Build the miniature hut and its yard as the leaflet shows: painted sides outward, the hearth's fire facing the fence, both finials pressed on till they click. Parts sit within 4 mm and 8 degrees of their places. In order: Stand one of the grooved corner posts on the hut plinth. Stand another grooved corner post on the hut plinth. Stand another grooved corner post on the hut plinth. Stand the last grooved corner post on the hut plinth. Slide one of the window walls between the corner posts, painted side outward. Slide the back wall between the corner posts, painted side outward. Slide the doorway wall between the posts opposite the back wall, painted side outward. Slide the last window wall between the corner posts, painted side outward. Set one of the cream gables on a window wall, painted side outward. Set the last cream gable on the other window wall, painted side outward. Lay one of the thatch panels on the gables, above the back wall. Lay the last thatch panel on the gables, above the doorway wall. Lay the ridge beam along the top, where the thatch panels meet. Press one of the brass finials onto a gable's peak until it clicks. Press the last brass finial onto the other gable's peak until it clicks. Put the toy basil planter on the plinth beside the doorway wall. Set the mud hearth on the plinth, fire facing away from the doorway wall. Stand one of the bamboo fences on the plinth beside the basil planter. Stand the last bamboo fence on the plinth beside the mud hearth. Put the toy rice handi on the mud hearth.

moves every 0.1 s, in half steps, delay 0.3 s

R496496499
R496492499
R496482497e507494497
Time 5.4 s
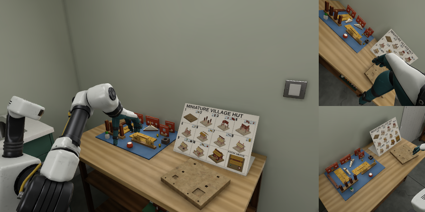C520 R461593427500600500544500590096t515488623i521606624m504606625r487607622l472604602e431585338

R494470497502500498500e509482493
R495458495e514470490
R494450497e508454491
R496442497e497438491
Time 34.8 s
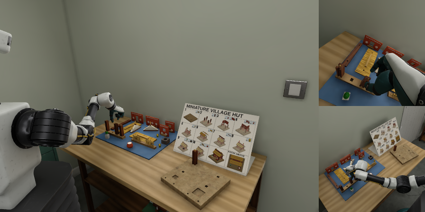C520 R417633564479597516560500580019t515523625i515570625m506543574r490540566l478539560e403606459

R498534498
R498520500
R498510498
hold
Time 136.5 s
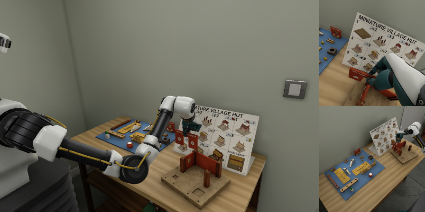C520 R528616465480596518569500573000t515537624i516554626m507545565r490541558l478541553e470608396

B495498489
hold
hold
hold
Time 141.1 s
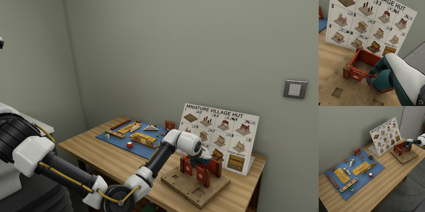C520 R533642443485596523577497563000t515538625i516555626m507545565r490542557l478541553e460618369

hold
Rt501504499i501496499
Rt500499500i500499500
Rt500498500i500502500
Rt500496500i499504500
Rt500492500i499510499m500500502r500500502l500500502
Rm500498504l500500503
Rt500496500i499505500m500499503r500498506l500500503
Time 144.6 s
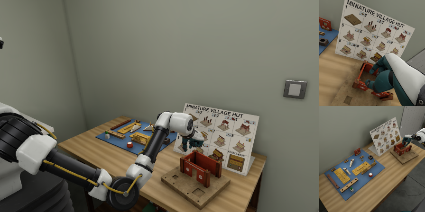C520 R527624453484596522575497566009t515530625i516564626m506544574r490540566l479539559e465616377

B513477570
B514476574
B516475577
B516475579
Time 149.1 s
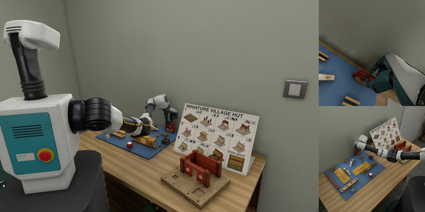C520 R510647574500600500560500580009t515530625i516564626m506544574r490540566l479539559e468609478

Rt500505500i501494500
Rt500506500i501494500
Rt500504498i500496498
Rt501508497i501492497m500500497r500500497l500500498
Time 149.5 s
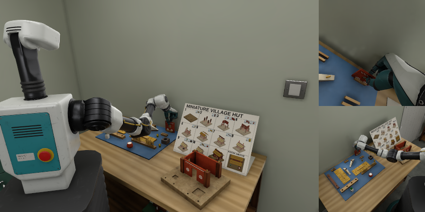C520 R510647574500600500560500580000t515537625i516558626m506544574r490540566l479539559e468609478

Ri501492496
Rt501510497i502490497m500500497r500500497l501500497
Rm500500497r500500497
R498492498m500500497r500500497l501501498
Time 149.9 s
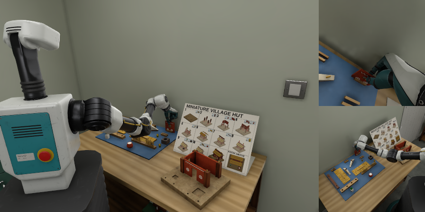C520 R510647574500600500560500580000t515538625i516556626m506544574r490540566l479539559e468609478

R498478498m501500497r500500497l500500498
R499460496500498500500m501500497r500500497l500500498
R498444489500492500500
R498438479500480500500m500500497r500501498l500501498
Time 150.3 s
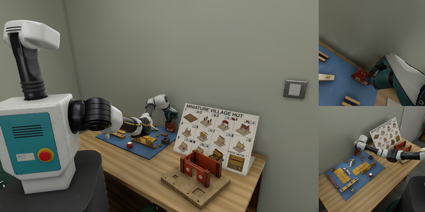C520 R510647574500600500560500580000t515539625i517555626m506544569r490540562l479540556e468609478

R497436461500462500500
R496436442500444500500
R494440430500430500500m500501499r500501499l500501499
R493444426500424500500
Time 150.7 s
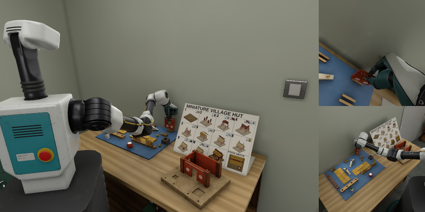C520 R510638572500600500555499583000t515539625i517555626m507544566r490540559l479540554e471609477

R491450425498422502500
R488454427498424502500
R488458427500424502500
R491460425500422502500
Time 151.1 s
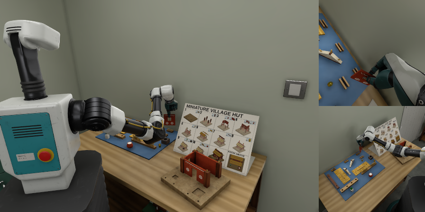C520 R510627560501600501515499599000t515539625i517555626m507545564r490542558l478541552e488610464

R493460424500422502500
R493462426500422502500
R493464426500424502500
R492466428499426504500
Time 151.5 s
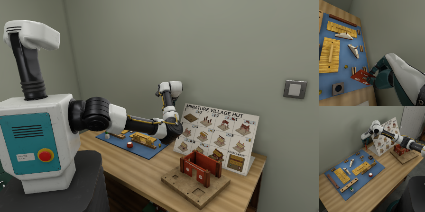C520 R508619546502600501463500593000t515539625i517555626m507545564r490542558l478541552e507599450

R493470436500434502500t503509497i501491497
R493476446500444502500
R495484461498460502500
R497490473498474502500
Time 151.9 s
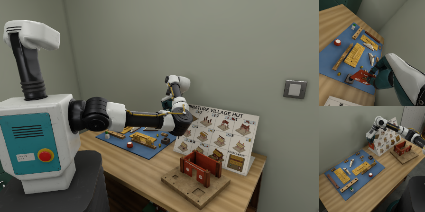C520 R506613532501600501422500562000t515539625i517555626m507545564r490542558l478541552e515586442

R498494486500486502500
hold
R499496496
hold
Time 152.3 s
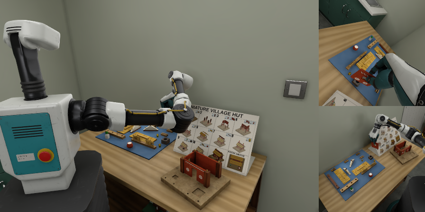C520 R506610524500600501407500536000t516539625i516555626m507545564r490542558l478541552e516583442

hold
hold
hold
R496498497
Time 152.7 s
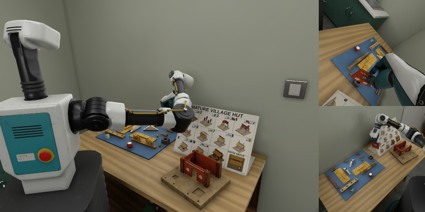C520 R506610523499600501406499534000t516539625i516555626m507545564r490542558l478541552e516583442

hold
R498498498
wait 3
B499500497
B497499487
B493498472
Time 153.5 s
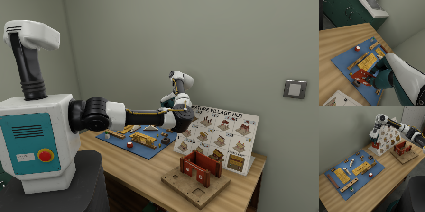C520 R506610523499600501406499534000t516539625i516555626m507545564r490542558l478541552e516583442

B490497457
B487497445
B484496436
B483496430
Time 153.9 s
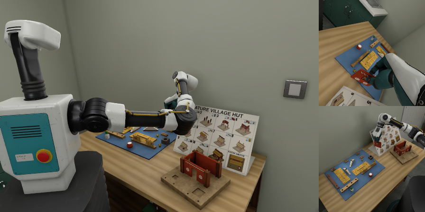C520 R513610515499600501408499539000t516539625i516555626m507545564r490542558l478541552e518583436

B483496428
B483496428
B483496432
R496496499t501509498i501490497 B485497440
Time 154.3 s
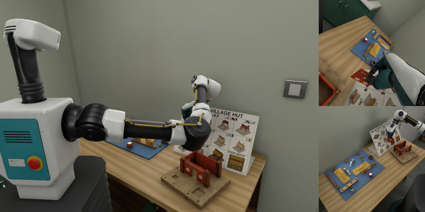C520 R535610483500600501417499556000t516539625i516555626m507545564r490542558l478541552e525582406

B488497449
B491498462
B495499477
R499498504498500500500
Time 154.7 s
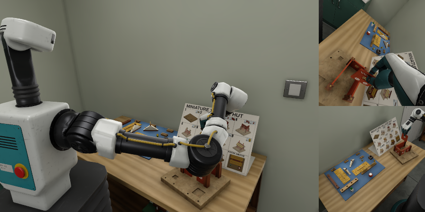C520 R550610448500600502430499571000t516539625i516555626m507545564r490542558l478541552e525583374

hold
hold
hold
hold
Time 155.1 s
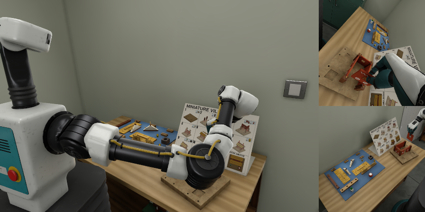C520 R553610437500600501434499575000t515539625i516555626m507545564r490542558l478541552e523583362

R497506495
R495518493502502502500
R495532493503502505500
R497538493504502503500
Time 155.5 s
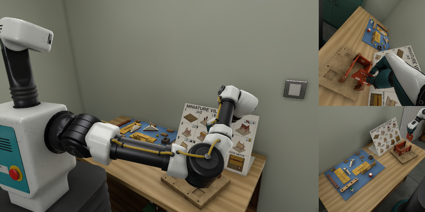C520 R553610438500600501434499575000t515539625i516555626m507545564r490542558l478541552e523583363

R499534496
R499522496
R496510497
hold
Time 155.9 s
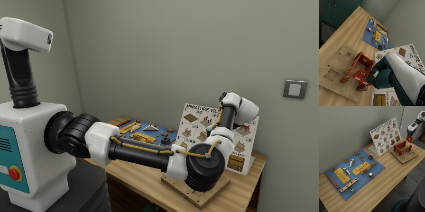C520 R553617437498600502435497576000t515539625i516555626m507545564r490542558l478541552e523582359

hold
hold
R498504500500502500500
R498512502
hold
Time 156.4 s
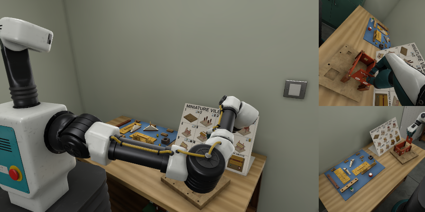C520 R553620437498600503435497576000t515539625i516555626m507545564r490542558l478541552e523582358

hold
R496496499500500500500
hold
hold
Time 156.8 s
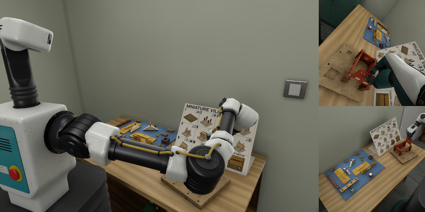C520 R553622437498600503436496577000t515539625i516555626m507545564r490542558l478541552e522583358

hold
R498498498500498500500
R498500498
R498504500
R496508499
R496510499
R496506497
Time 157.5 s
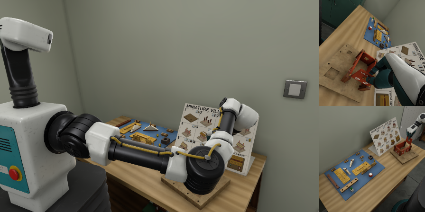C520 R553622437497600503435496576000t515539625i516555626m507545564r490542558l478541552e522584359

hold
hold
hold
R496514499
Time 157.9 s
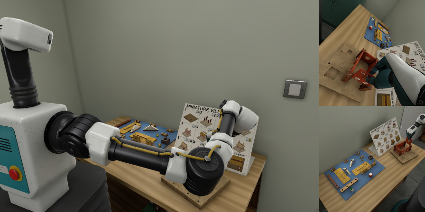C520 R553624437497600503435496576000t515539625i516555626m507545564r490542558l478541552e522585359

R498530500
R498544500
R498548500
R496550499
R496548499500500500500
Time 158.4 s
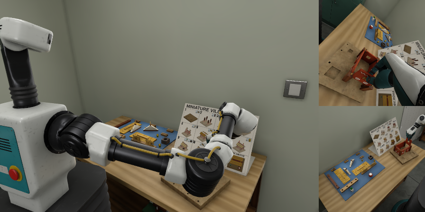C520 R553628437497600503435496576000t515539625i516555626m507545564r490542558l478541552e522586359

R496542499
R498532500
R498516500
hold
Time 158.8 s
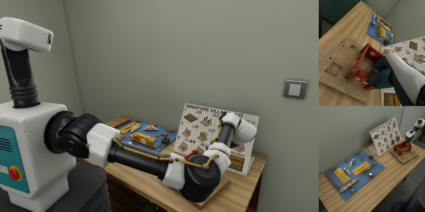C520 R553638437497600503435496576000t515539625i516555626m507545564r490542558l478541552e520592360

R496498499
hold
hold
Rt501505499i501495499
Rt501500500i500499500
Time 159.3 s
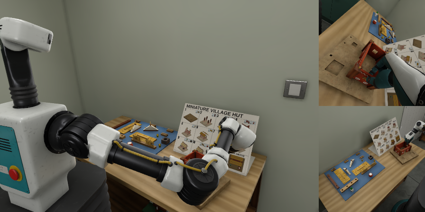C520 R553643437497600503435496576000t515539625i516555626m507545564r490542558l478541552e519595361

Rt500498500i500502500
Rt500496500i499504500
Rt500491499i499511499m500499502r500500502l500500502
Rt500491499i498515499m500499505r500498503l500499504
Rt500494499i499510499m500500506r500499506
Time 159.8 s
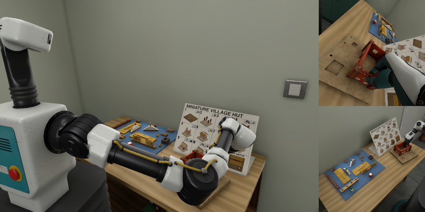C520 R553643437497600503435496576000t515537626i516556627m507545564r490542558l478541552e519595361

Rt500499499i500501499l501498504
Rm499501503r500500504
Rt500502500l501499503
Ri500498500m500500502r500500502l500500502
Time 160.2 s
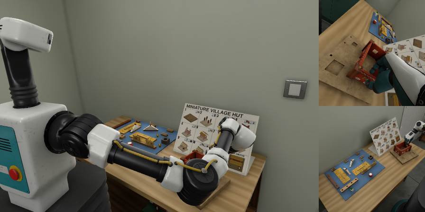C520 R553643437497600502435496576012t515528625i515567626m507544569r490540561l478541555e519595361

Rm500500502
hold
Rm500500501
Rm500499501
R498494500t500496500i500504500
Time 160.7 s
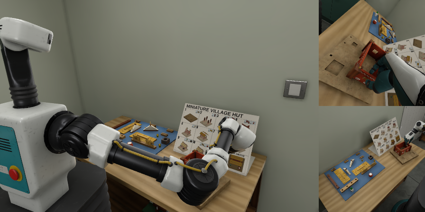C520 R553643437497600503435496576009t515530624i515564626m506545573r490540566l479539559e519595361

R498482500m500499501
R496468499
R496454501500502500500
R497448508500506500500
R494450525498516502500
R493458541497526504500
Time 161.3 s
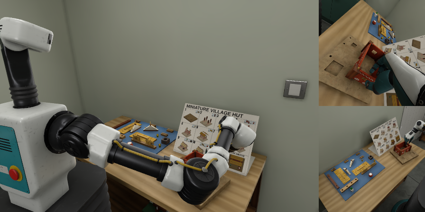C520 R553640437497600503435496576014t515527624i515567626m506544574r490540566l479539559e520593360

R489474551497530504500
R491486549497530504500
R493496539498524502500
R494500525498516502500
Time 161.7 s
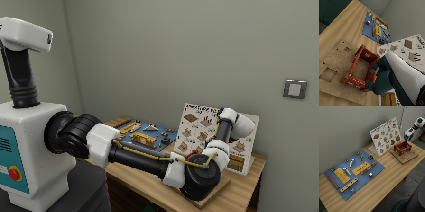C520 R552631442496600502443496582014t515526624i515567626m506543574r490540566l479539559e521591362

R494500511
hold
hold
hold
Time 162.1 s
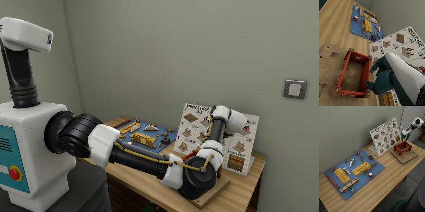C520 R551630450494600500458497591014t515526624i515567626m506543574r490540566l479539559e519597367

R498496500
B502502501
B507510507
B513520514
B520531521
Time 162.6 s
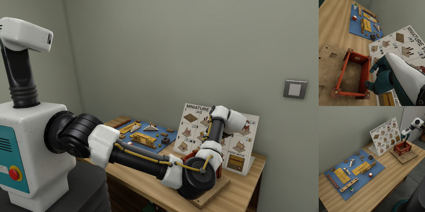C520 R551631450494600500458497591014t515526624i515567626m506543574r490540566l479539559e519597367

B526540527
B530546532
B533551536
B535554538
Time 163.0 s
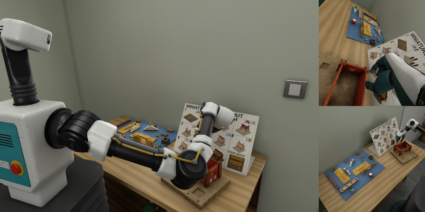C520 R541630467494600500454497589014t515526624i515567626m506543574r490540566l479539559e514597379

B535554538
B533551536
B530547533
B525539527
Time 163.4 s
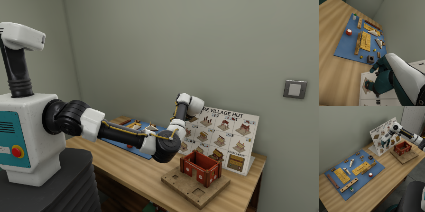C520 R515631503494600499445497583014t515526624i515567626m506543574r490540566l479539559e499597412

B520531522
B514521515
B507510508
hold
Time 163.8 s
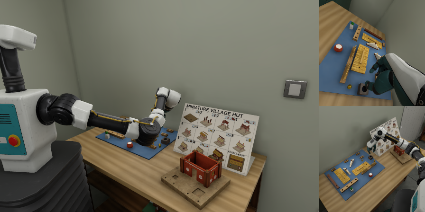C520 R490630532494600499437498578014t515526624i515567626m506543574r490540566l479539559e482597440

hold
hold
hold
hold
